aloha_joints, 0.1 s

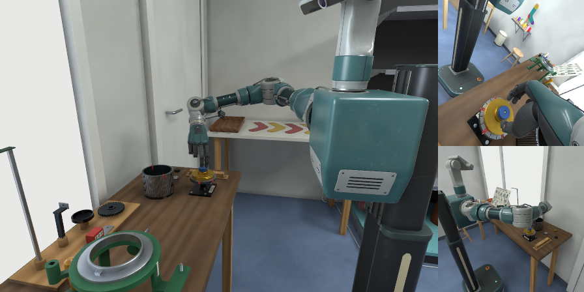R joints 106 69 -117 89 -44 81 83, 454 -294 121, -2 5 -100, -31 95 5, 44, tips 15 17 124, 24 76 126, 6 76 125, -10 40 66, -22 39 59. Torso joints 647. Base. Camera 236 613 469, 16 -94 -29, -99 -17 0
[1.847, 1.197, -2.036, 1.558, -0.765, 1.406, 1.450, 0.46, 0.015, 0.017, 0.124, 0.024, 0.076, 0.126, 0.006, 0.076, 0.125, -0.010, 0.040, 0.066, -0.022, 0.039, 0.059, 0.647, 0.000, 0.000, 0.000]

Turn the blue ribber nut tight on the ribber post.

[1.966, 1.247, -2.033, 1.637, -0.778, 1.469, 1.542, 0.46, 0.015, 0.018, 0.124, 0.024, 0.076, 0.126, 0.006, 0.077, 0.125, -0.010, 0.040, 0.066, -0.021, 0.039, 0.059, 0.647, 0.000, 0.000, 0.000]
